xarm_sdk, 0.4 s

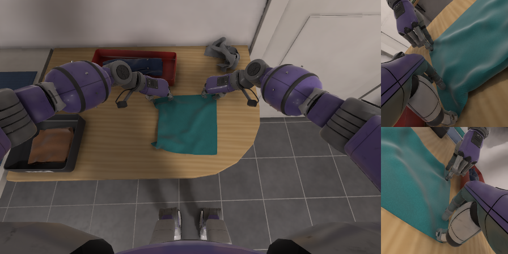R 495 -81 17, 21 11 -97, 9 99 13, 7, tips 15 34 123, 15 68 125, 7 44 72, -10 40 64. L 484 114 15, 20 2 -98, -11 99 0, 30, tips 15 -16 125, 15 -78 126, 6 -44 74, -10 -40 66. Base. Head 0 66. Camera 89 0 639, 41 0 -91, 0 -100 0
right.set_servo_cartesian([495.0, -81.3, 16.5, 172.5, 11.3, 173.1])
right.set_gripper_position(61)
right.move_thumb(15.4, 33.8, 123.4)
right.move_index(15.3, 67.9, 125.3)
right.move_middle(6.6, 43.5, 72.4)
right.move_ring(-10.1, 40.1, 64.2)
left.set_servo_cartesian([484.0, 114.3, 15.2, -179.8, 11.8, -173.6])
left.set_gripper_position(263)
left.move_thumb(14.9, -16.0, 124.5)
left.move_index(15.0, -77.5, 125.6)
left.move_middle(6.1, -43.8, 74.0)
left.move_ring(-10.0, -39.9, 66.1)
base.move(0.0, 0.0, 0.0)
head.move(0.0, 66.0)

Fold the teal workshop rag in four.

right.set_servo_cartesian([500.2, -88.5, 14.9, 169.1, 11.4, 172.4])
right.set_gripper_position(264)
right.move_thumb(15.6, 12.3, 124.3)
right.move_index(15.3, 76.6, 125.3)
right.move_middle(6.6, 43.5, 74.4)
right.move_ring(-10.1, 40.1, 66.2)
left.set_servo_cartesian([484.0, 115.0, 12.8, -180.0, 11.7, -173.7])
left.set_gripper_position(252)
left.move_thumb(15.8, -16.4, 124.4)
left.move_index(15.8, -75.0, 124.9)
left.move_middle(6.1, -43.2, 73.7)
left.move_ring(-9.9, -40.0, 65.6)
base.move(-0.1, 0.2, 0.0)
head.move(0.0, 65.9)
